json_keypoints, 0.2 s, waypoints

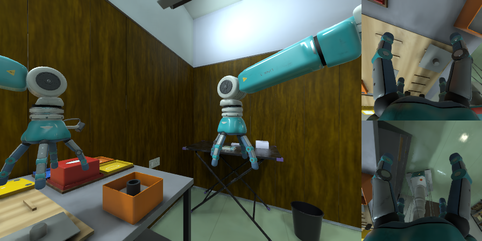R 594 -154 125, 0 2 -100, -83 -56 -1, 126, tips 0 -73 123, 72 0 123, 0 73 123, -72 0 123. L 503 320 116, 0 -2 -100, 56 -83 1, 126, tips 0 73 123, 73 0 123, 0 -73 123, -73 0 123. Base. Head 0 0. Camera 168 0 242, 100 0 0, 0 -100 0
{"right": {"points": [593.9, -155.8, 244.6, 654.7, -113.0, 125.5, 533.5, -194.5, 123.8], "thumb": [0.0, -72.6, 123.1], "index": [72.2, 0.0, 123.4], "middle": [0.0, 72.7, 123.4], "ring": [-72.5, 0.0, 123.3]}, "left": {"points": [503.9, 322.0, 235.7, 544.3, 259.3, 116.7, 462.5, 380.3, 114.7], "thumb": [0.0, 72.6, 123.0], "index": [72.5, 0.0, 123.3], "middle": [0.0, -72.6, 123.4], "ring": [-72.7, 0.0, 123.3]}, "base": [0.0, 0.0, 0.000], "head": [0.001, 0.002]}

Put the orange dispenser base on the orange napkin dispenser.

{"right": {"points": [593.8, -155.9, 244.8, 654.8, -113.1, 125.7, 533.5, -194.7, 124.0], "thumb": [0.0, -72.5, 123.1], "index": [71.6, 0.0, 123.8], "middle": [0.0, 72.6, 123.4]}, "left": {"points": [486.0, 371.5, 231.8, 518.6, 304.9, 112.5, 452.0, 434.9, 111.2], "thumb": [0.0, 72.5, 123.0], "index": [72.4, 0.0, 123.4], "middle": [0.0, -72.5, 123.4], "ring": [-72.6, 0.0, 123.4]}, "base": [-0.1, 0.0, 0.000]}
